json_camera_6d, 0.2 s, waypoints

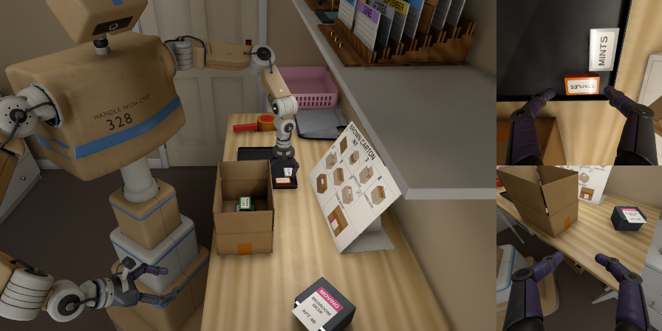R -201 291 796, 71 9 70, 58 48 -66, 50, tips 0 -33 146, 0 33 146. L 141 42 1324, 2 84 54, 100 -2 0, 77, tips 0 47 146, 0 -46 147. Base. Camera 872, -2 -80 -60
{"right": {"position": [-0.201, 0.291, 0.796], "rotation": [0.395, -0.874, -0.284, 0.583, 0.477, -0.658], "gripper": 0.050, "thumb": [0.000, -0.033, 0.146], "index": [0.000, 0.033, 0.146]}, "left": {"position": [0.141, 0.042, 1.324], "rotation": [-0.015, -0.540, 0.842, 1.000, -0.021, 0.004], "gripper": 0.077, "thumb": [0.000, 0.047, 0.146], "index": [0.000, -0.046, 0.147]}, "base": [0.000, 0.000, 0.000]}

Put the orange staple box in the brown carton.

{"right": {"position": [-0.202, 0.291, 0.796], "rotation": [0.394, -0.874, -0.284, 0.583, 0.477, -0.658], "gripper": 0.049, "thumb": [0.000, -0.034, 0.146], "index": [0.000, 0.033, 0.147]}, "left": {"position": [0.141, 0.055, 1.334], "rotation": [-0.014, -0.539, 0.842, 1.000, -0.024, 0.001], "gripper": 0.078, "thumb": [0.000, 0.048, 0.146], "index": [0.000, -0.047, 0.147]}, "base": [0.000, 0.000, 0.000]}
